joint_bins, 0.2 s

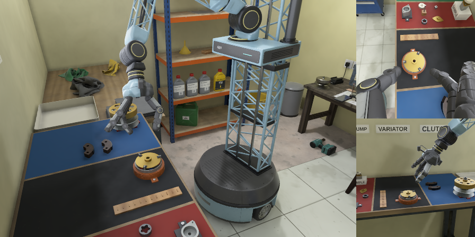R joints 18 57 39 96 -2 20 23, 814 254 153, 20 52 -83, 94 -33 2, 72, tips 0 -49 176, 30 118 162, 0 47 178, -30 125 157. Torso joints 658. Camera 1139 996 616, -48 -74 -47, -83 55 -2

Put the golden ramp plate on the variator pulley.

129 128 128 129 128 128 128 119 128 127 128 128 127 129 128 128 128 128 128 128 128
